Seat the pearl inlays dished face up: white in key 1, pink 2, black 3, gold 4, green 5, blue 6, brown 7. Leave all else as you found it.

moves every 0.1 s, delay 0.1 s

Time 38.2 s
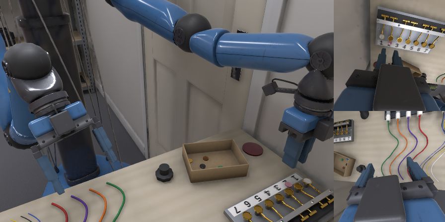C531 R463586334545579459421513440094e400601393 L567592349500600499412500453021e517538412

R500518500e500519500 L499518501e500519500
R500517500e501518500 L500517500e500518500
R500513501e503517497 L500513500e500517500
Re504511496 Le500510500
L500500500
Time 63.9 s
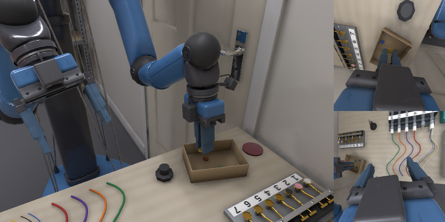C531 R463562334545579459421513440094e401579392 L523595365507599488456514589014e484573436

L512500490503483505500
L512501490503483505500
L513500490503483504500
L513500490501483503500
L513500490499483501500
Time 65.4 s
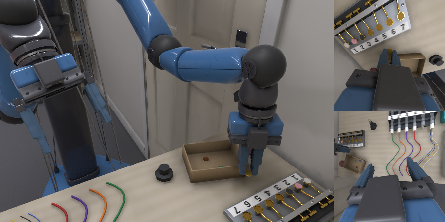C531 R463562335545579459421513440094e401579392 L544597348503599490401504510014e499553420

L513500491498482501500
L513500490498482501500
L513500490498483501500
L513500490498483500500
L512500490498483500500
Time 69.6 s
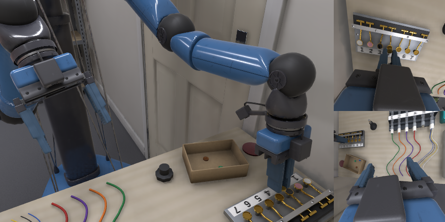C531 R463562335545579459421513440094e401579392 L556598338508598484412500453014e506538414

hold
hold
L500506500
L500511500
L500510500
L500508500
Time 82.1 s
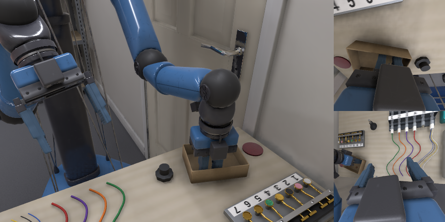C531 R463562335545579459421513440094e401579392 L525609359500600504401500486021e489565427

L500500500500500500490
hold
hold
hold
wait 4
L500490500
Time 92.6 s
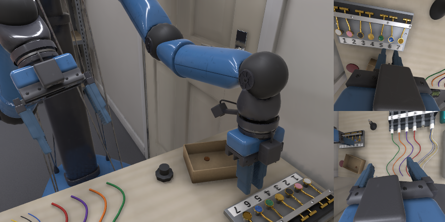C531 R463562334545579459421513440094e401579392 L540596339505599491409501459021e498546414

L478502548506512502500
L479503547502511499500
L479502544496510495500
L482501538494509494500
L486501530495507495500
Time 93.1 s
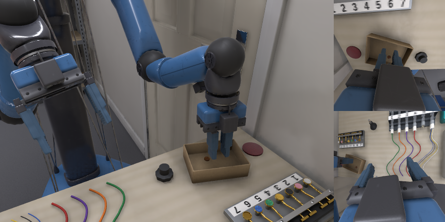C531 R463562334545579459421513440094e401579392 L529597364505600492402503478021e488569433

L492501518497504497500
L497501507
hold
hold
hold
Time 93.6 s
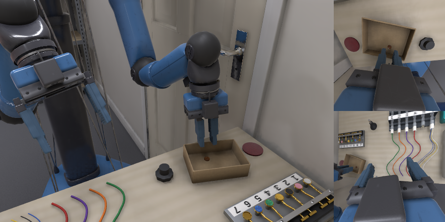C531 R463562335545579459421513440094e401579392 L525597373510598485401507485021e483576442

hold
L500500500
hold
hold
hold
L500508500503500502500
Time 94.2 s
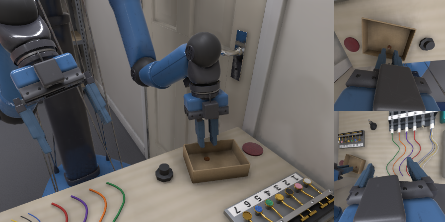C531 R463562335545579459421513440094e401579392 L525597373509599486401507485021e483576442

L501518501507500504500
L502523500509500505500
L502524500510500506500
L501518501508500505500
L500510501504500503500
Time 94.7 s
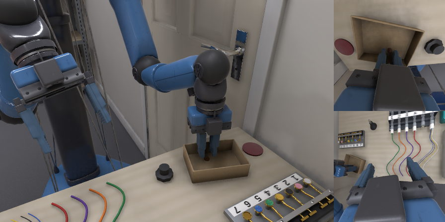C531 R463562335545579459421513440094e401579392 L526607373502600499401502485021e486574438

L499504501
hold
hold
hold
L500500500500500500490
hold
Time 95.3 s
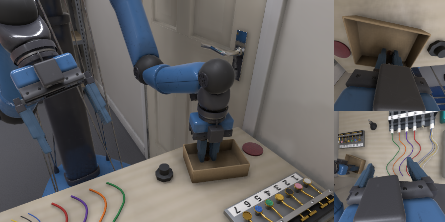C531 R463562335545579459421513440094e401579392 L526609373500600502401500485021e486573437

hold
hold
hold
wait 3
L500490500496500497500
L500479500492500495500
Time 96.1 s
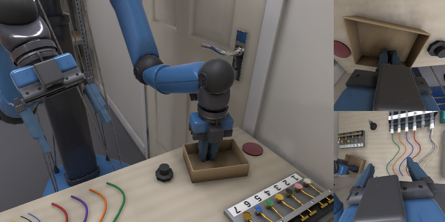C531 R463562335545579459421513440094e401579392 L526609373500600502401500485014e486573437

L500473500490500493500
L501472498490500494500
L503479485495497498500
L508488470501494503500
L511496459505492505500
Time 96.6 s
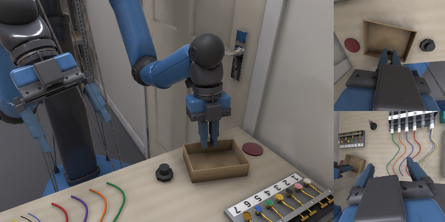C531 R462562335545579459421513440094e401579392 L526597370508599487402506483014e485574439

L513501453506490506500
L513502450502489503500
L513502450496489500500
L512502453494490498500
L512501455494491497500
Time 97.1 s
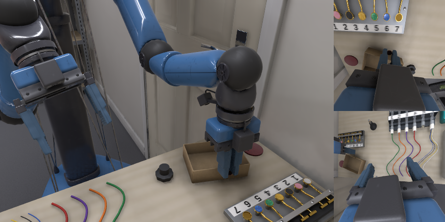C531 R463562334544579459421513440094e401579392 L533597345503600493406501465014e494554418

L510501462494492498500
L508501471495494499500
L505501483497497499500
hold
hold
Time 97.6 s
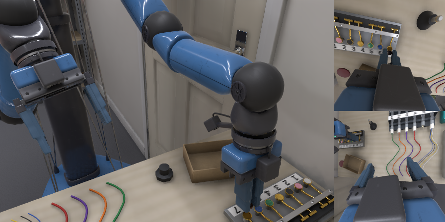C531 R463562334545579459421513440094e401579392 L537598327507599487411500454014e497535406

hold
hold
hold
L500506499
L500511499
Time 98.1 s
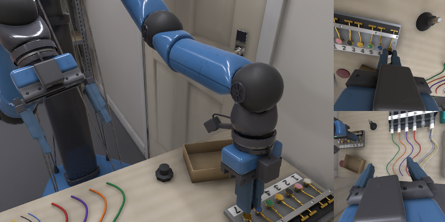C531 R463562334545579459421513440094e401579392 L537598327507599486411500454014e497535407

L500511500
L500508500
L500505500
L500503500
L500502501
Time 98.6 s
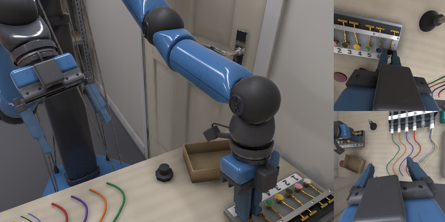C531 R463562335545579459421513440094e401579392 L537603326507599486411500454014e498533406

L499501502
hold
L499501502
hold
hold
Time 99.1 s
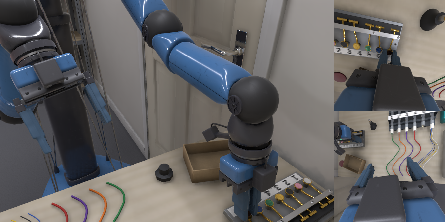C531 R463562335545579459421513440094e401579392 L537603327507599486411500454014e497535406

L500497501
L499495502501499500500
L494493509503499502500
L487493518507500504500
L483498525511500506500
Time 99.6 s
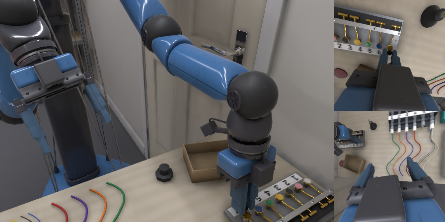C531 R463562334545579459421513440094e401579392 L535601330505599489412500453014e497538408

L482505525512500507500
L488517518509500505500
L494524509505500502500
L498520504502500501500
L499511501
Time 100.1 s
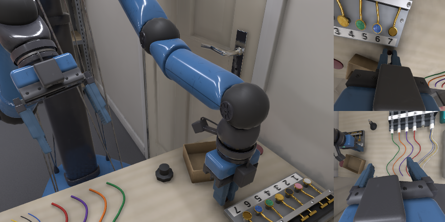C531 R463562334545579459421513440094e401579392 L529609339498600505412500453014e496540408

L500504500
hold
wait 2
L500501500500500500504
hold
hold
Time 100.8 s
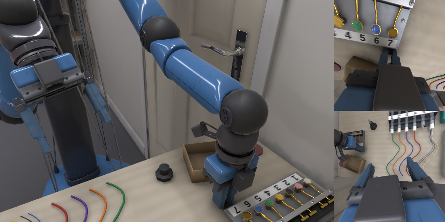C531 R463562335545579459421513440094e401579392 L529610339498600504412500453014e496538408

hold
hold
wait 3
L500500500500501500493
hold
hold
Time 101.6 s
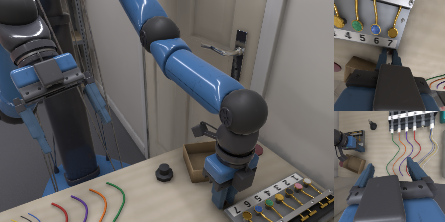C531 R463562335545579459421513440094e401579392 L529610339498600504411500454018e496539408

hold
hold
L500501500500499500497
L500501500500499500497
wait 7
L500497501
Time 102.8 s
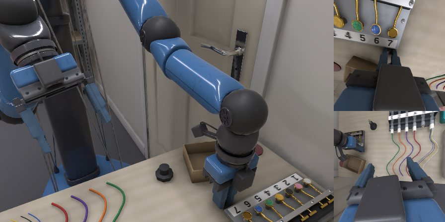C531 R463562335545579459421513440094e401579392 L529610339498600504412500453014e496538408

L500492501
L500484500
L501477499
L505475492497501498500
L511478484493500496500
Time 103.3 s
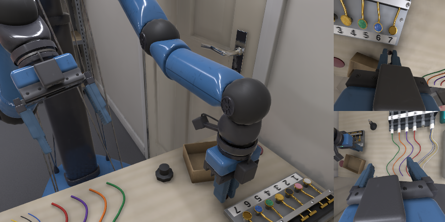C531 R463562334545579459421513440094e401579392 L529604339498600504412500453014e496540409

L514488478491500495500
L516497476491500495500
L513500480492500496500
L509499486494500496500
L505500493496500498500
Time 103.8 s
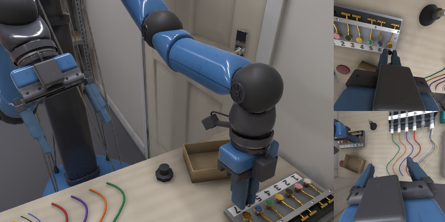C531 R463562334545579459421513440094e401579392 L536598328505599490412500453014e497534406

hold
hold
hold
hold
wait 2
L500504500
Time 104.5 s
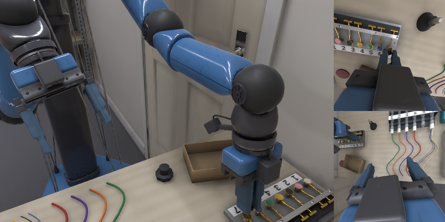C531 R463562334545579459421513440094e401579392 L537598327507599486412500453014e498534406

L499509499
L500510499
L500508499
L500505500
L500503500
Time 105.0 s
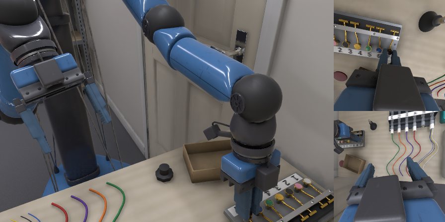C531 R463562334545579459421513440094e401579392 L537602326507599486412500453014e498531405

L499502501
L499501502
L499501502
L499501502
hold
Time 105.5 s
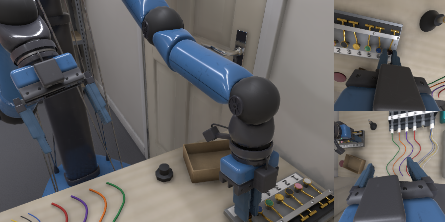C531 R463562335545579459421513440094e401579392 L537603327507599486412500453014e498533406

hold
hold
L499501502500500500507
hold
L499501502501500500500
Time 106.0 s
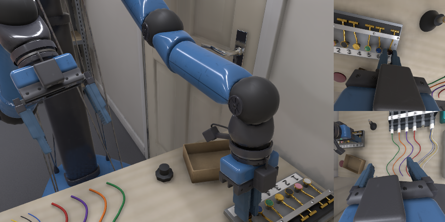C531 R463562334545579459421513440094e401579392 L537603327507599485412500453014e497534406

hold
hold
hold
hold
hold
L500495500
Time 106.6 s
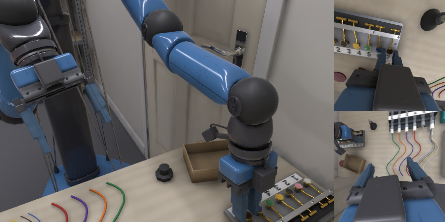C531 R463562335545579459421513440094e401579392 L537604327507599486412500453021e497534406

L500489500
L499481501
L498475502
L495469508
L491466516
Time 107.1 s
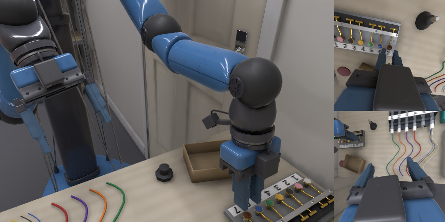C531 R463562334545579459421513440094e401579392 L536594328508599486412500453021e497537407

L488468522
L487472523
L489480518
L493487512
L497494505
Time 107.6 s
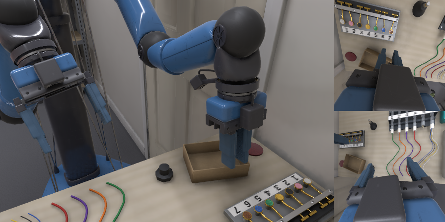C531 R463562335545579459421513440094e401579392 L531579338508599486412500453021e493549414

hold
L500500501
hold
hold
hold
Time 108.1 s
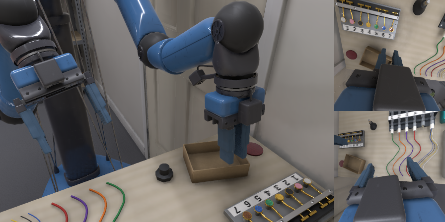C531 R463562335545579459421513440094e401579392 L530578339507599486412500453021e493550414

hold
hold
hold
hold
hold
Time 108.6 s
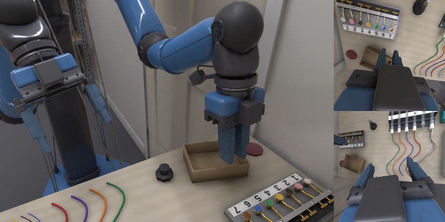C531 R463562334545579459421513440094e401579392 L530579339507599486412500453021e493550414

done
